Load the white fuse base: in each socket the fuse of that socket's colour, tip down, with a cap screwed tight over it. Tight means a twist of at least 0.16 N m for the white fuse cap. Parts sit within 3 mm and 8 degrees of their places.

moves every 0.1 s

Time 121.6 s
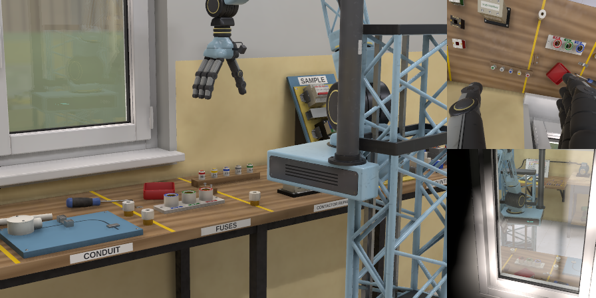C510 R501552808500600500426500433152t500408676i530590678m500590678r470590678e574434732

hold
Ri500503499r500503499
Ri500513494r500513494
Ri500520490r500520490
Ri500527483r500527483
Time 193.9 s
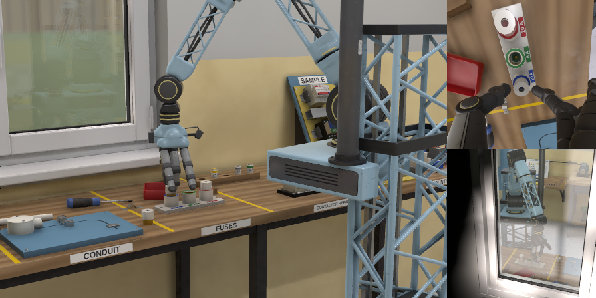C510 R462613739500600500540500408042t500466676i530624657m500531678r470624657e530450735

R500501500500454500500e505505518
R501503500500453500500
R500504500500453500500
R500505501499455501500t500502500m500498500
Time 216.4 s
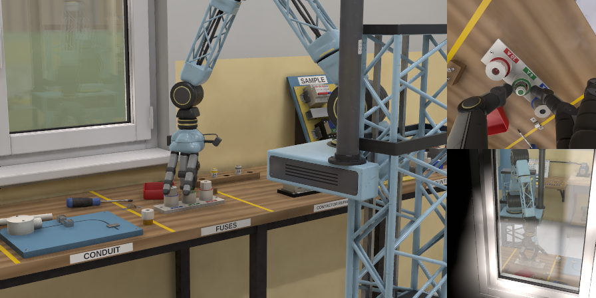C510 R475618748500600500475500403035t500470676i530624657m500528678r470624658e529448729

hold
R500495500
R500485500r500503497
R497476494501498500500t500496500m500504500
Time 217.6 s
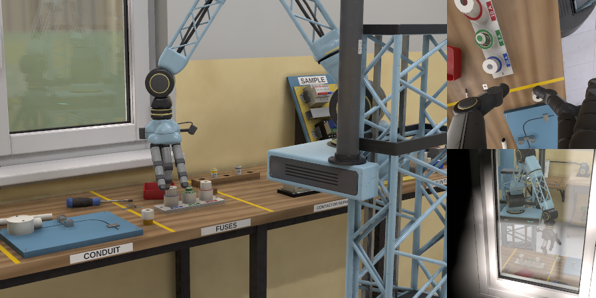C510 R457606716501600500533500406048t500463676i530625657m500535678r470622659e527446716

R476509459500482501500
R482513468499489501500
R491514481499495500500
R496510493
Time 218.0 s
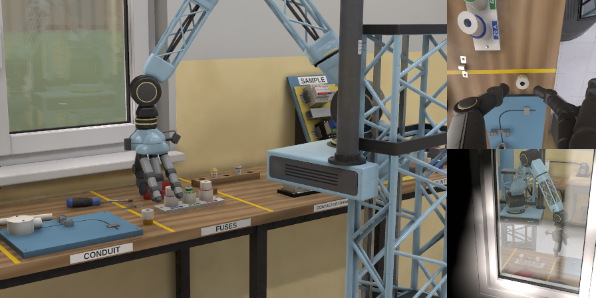C510 R449611702501600501551500414048t500463676i530625657m500535678r470622659e519451713

R499506498
R500502499
R500501500
hold
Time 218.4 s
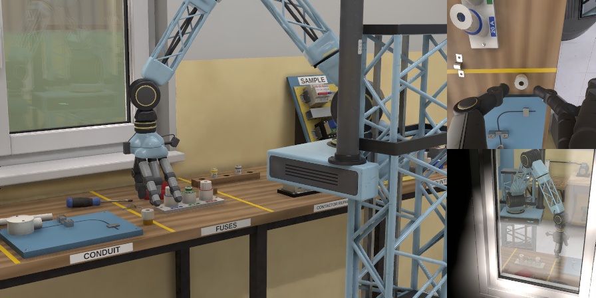C510 R449613701501600500551500414048t500463676i530625657m500535678r470622659e517452713

hold
hold
hold
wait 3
R500505499500500501500t500503500m500497500r500502498
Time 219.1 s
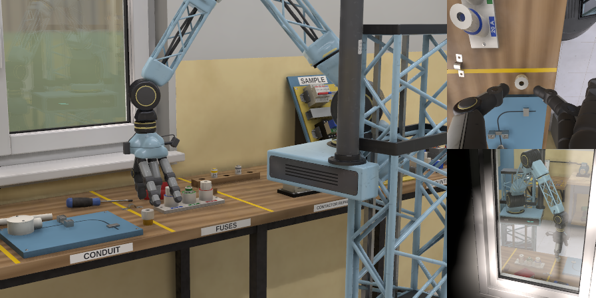C510 R449613701501600500551500414048t500463676i530625657m500535678r470622659e517452713

R499511499i500499501m500495499
R499514499t500501500i500499500m500499500
R499514500t500502500m500497500
R500514500t500506499i500496503m500491498r500501499
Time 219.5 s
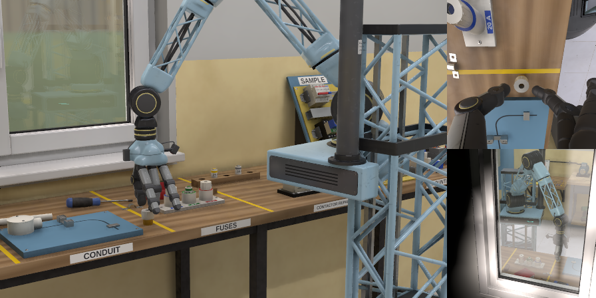C510 R448618701500600500551500414043t500465676i530623658m500532678r470621660e514455713

R500514500t500503500i500502499m500498500r500503497
R500512500t500504500m500498501
R500509500t500504500m500503501
hold
